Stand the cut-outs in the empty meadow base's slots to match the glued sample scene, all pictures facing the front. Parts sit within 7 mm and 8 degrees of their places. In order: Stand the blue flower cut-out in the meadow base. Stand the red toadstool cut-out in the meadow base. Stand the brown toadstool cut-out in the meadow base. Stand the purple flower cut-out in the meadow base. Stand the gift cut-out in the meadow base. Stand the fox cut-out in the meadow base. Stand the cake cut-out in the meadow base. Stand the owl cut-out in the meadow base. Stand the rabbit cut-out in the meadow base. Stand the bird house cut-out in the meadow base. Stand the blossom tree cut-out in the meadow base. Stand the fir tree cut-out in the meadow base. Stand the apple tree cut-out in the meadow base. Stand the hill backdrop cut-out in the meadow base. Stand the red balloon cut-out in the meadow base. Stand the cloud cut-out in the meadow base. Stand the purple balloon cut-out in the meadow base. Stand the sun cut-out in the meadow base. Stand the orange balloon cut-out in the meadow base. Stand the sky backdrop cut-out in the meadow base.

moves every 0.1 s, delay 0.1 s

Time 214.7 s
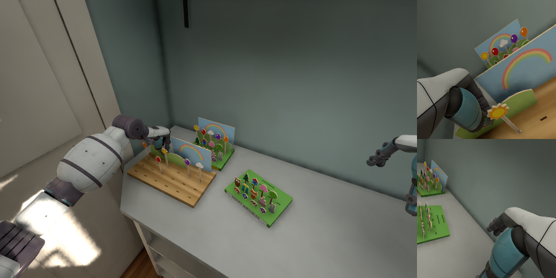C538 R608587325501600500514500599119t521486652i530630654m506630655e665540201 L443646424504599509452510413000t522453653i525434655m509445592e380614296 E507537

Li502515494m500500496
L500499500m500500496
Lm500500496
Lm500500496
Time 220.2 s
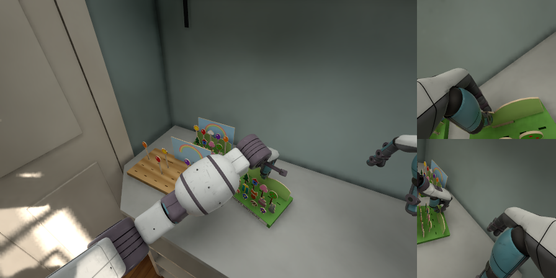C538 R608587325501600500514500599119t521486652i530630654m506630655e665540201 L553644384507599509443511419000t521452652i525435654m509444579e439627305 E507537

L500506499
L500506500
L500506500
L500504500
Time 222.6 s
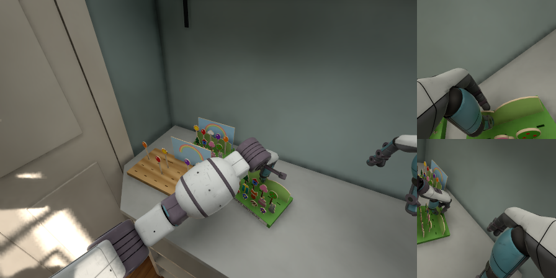C538 R608587325501600500514500599119t521486652i530630654m506630655e665540201 L553647384507599509443511419002t521458653i524426655m509446591e439629304 E507537

L496471500500499500500e498490511
L487465502499498500500e494488512
L474464505497497501500
L460470507495497503500
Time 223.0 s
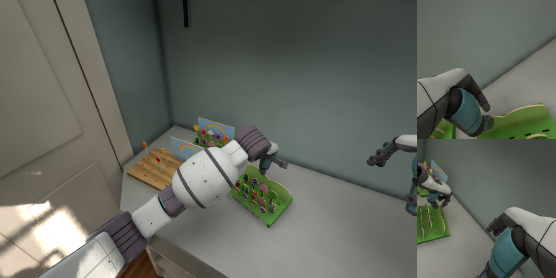C538 R608587325500600500514500599119t521486652i530630654m506630655e665540201 L550634384507599508445511417002t521458653i524426655m509446593e437625308 E507537

L451480509493497505500
L445489510491497506500
L443493510490496506500
L443494510490496506500
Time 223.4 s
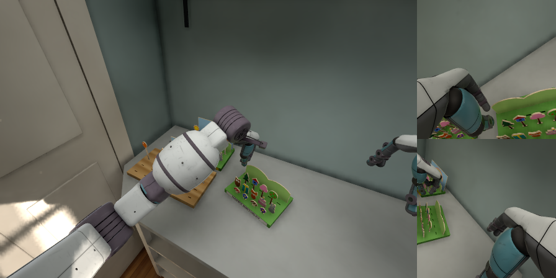C538 R608587325500600500514500599119t521486652i530630654m506630655e665540200 L529626387500600498448499414002t521458653i524426655m509446593e428620312 E507537

L443495510492497505500
L442495510494497504500e466489500
L442495509497496502500e462491496
L442494509500496500500
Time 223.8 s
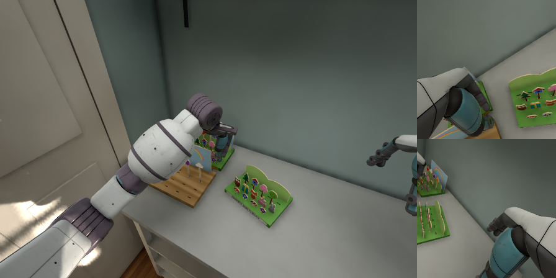C538 R608587325500600500514500599119t521486652i530630654m506630655e665540200 L505624391495599489453487412002t521458653i524426655m509446593e415616312 E507537

L442495508503496499500
L442494507507496497500
L441494506509496496500
L441495505510496496500
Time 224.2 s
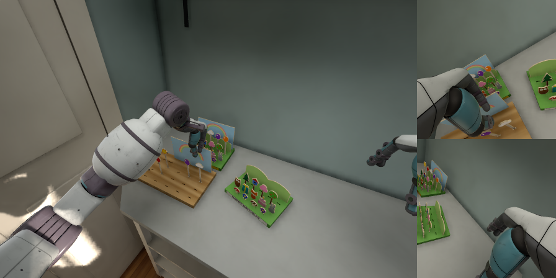C538 R608587325500600500514500599119t521486652i530630654m506630655e665540200 L481621394499600495458495409002t521458653i524426655m509446593e397615306 E507537

L441495506511496496500
L442496506511496496500
L443496507509496496500
L447499507506497497500
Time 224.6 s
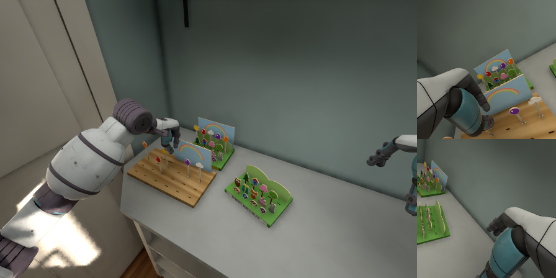C538 R608587325500600500514500599119t521486652i530630654m506630655e665541200 L457619398504599511463512408002t521458653i524426655m509446593e378616292 E507537

L454505506504497499500
L467512504
L482517503501498500500
L493516501
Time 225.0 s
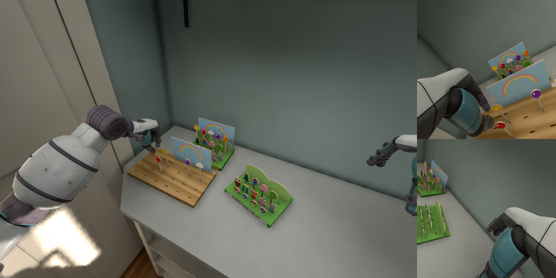C538 R608587325500600500514500599119t521486652i530630654m506630655e665540201 L440621400506599516467517407002t521458653i524426655m509446593e366614282 E507537

L499509500
hold
hold
L500500500
L501503500
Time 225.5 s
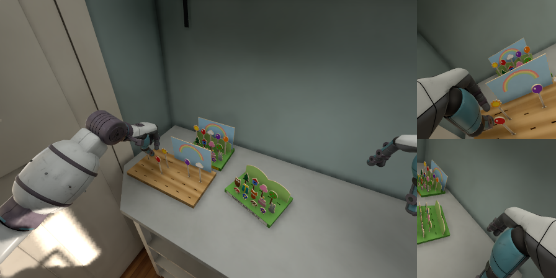C538 R608587325500600500514500599119t521486652i530630654m506630655e665540201 L439625400506599516468517407002t521458653i524426655m509446593e366615279 E507537

L503508499499501500500
L505514499
L505518499
L503519499
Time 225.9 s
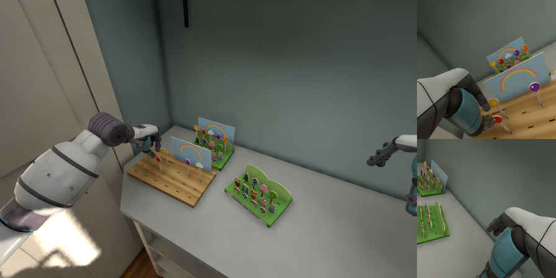C538 R608587325501600500514500599119t521486652i530630654m506630655e665540201 L440628400506599515467516407002t521458653i524426655m509446593e366616279 E507537

L501516499
L500510500
hold
hold
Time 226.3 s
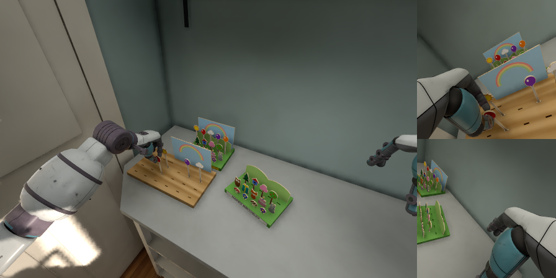C538 R608587325501600500514500599119t521486652i530630654m506630655e665540201 L440634400506599515467516407002t521458653i524426655m509446593e367618277 E507537

hold
Lt500497500i500503500
Lt500496500i500505500
Lt500496500
Lt500496500i501505500
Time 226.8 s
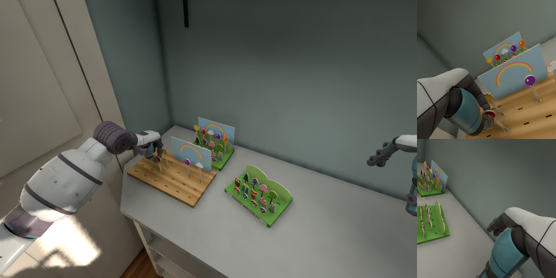C538 R608587325501600500514500599119t521486652i530630654m506630655e665540201 L440634400506599515467516407000t522456653i524428655m509446593e367618277 E507537

Lt500496500i501505500
Lt500496500i501505500
Lt500500499i500502500
Lt500496498i500506497m500500499
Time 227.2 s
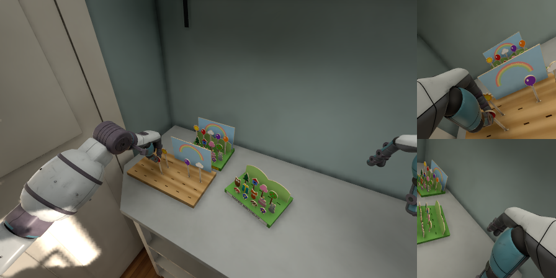C538 R608587325501600500514500599119t521486652i530630654m506630655e665540201 L440634400506599515467516407000t522453653i525432656m509446593e367618277 E507537

Lt501491497i502510496m500501496
Lt501487496i502512495
L500495500i502511496m500500496
L500488500m500500496
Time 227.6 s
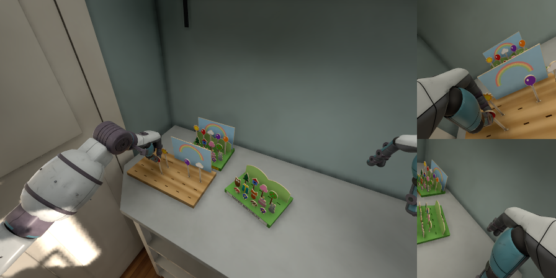C538 R608587325501600500514500599119t521486652i530630654m506630655e665540200 L440634400506599515467516407000t522452653i525434655m509446589e367618277 E507537

L500478500500501500500m500500496
L501469500m500500496
L505461499501502501500t502489497m500500496
L511454498502503502500
